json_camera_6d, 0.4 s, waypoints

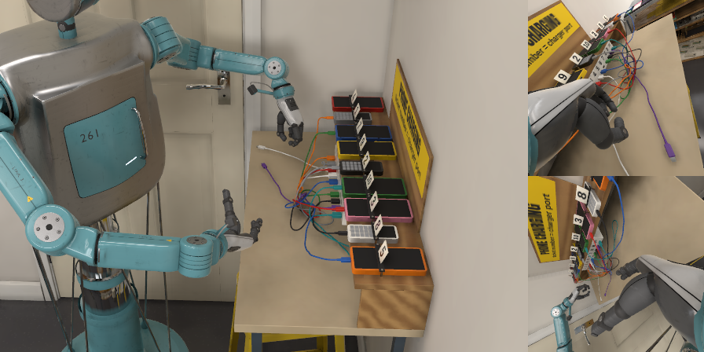R -50 76 1442, 7 -72 69, 58 59 56, 96, tips 15 -12 123, 21 106 124, 4 106 125. L 70 -95 1874, -10 86 50, -61 -45 65, 6, tips 18 -32 107, 18 -62 108, 6 -43 74. Base. Camera 1072, 0 -83 -56
{"right": {"position": [-0.050, 0.076, 1.442], "rotation": [0.812, -0.363, -0.456, 0.579, 0.595, 0.558], "gripper": 0.096, "thumb": [0.015, -0.012, 0.123], "index": [0.021, 0.106, 0.124], "middle": [0.004, 0.106, 0.125]}, "left": {"position": [0.070, -0.095, 1.874], "rotation": [-0.785, 0.243, -0.570, -0.612, -0.449, 0.651], "gripper": 0.006, "thumb": [0.018, -0.032, 0.107], "index": [0.018, -0.062, 0.108], "middle": [0.006, -0.043, 0.074]}, "base": [0.000, 0.000, 0.000]}

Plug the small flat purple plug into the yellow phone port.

{"right": {"position": [-0.050, 0.076, 1.442], "rotation": [0.812, -0.364, -0.456, 0.580, 0.594, 0.557], "gripper": 0.096, "thumb": [0.015, -0.012, 0.123], "index": [0.021, 0.106, 0.124], "middle": [0.004, 0.106, 0.125]}, "left": {"position": [0.054, -0.081, 1.882], "rotation": [-0.986, -0.054, -0.161, -0.102, -0.565, 0.819], "gripper": 0.006, "thumb": [0.018, -0.032, 0.107], "index": [0.017, -0.062, 0.108], "middle": [0.006, -0.043, 0.074]}, "base": [0.000, 0.000, 0.000]}
